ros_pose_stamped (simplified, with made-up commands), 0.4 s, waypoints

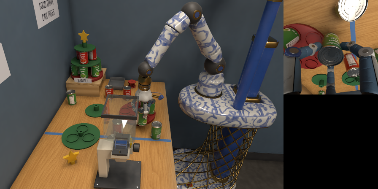R 438 172 110, 1 1 -100, 71 71 1, 47, tips 0 -32 146, 27 16 146, -27 16 146. Base. Camera 447 1103 797, 0 -85 -53, -100 -3 5
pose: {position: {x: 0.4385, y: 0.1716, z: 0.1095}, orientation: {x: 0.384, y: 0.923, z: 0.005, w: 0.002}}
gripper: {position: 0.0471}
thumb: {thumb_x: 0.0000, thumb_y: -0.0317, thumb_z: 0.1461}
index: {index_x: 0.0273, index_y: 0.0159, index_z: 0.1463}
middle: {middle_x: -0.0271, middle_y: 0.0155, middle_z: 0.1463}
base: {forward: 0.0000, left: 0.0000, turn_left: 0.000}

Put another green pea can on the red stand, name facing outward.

pose: {position: {x: 0.4296, y: 0.1113, z: 0.1040}, orientation: {x: 0.565, y: 0.825, z: 0.000, w: 0.003}}
gripper: {position: 0.0321}
thumb: {thumb_x: 0.0000, thumb_y: -0.0185, thumb_z: 0.1416}
index: {index_x: 0.0103, index_y: 0.0057, index_z: 0.1391}
middle: {middle_x: -0.0102, middle_y: 0.0059, middle_z: 0.1392}
base: {forward: -0.0001, left: 0.0002, turn_left: 0.000}
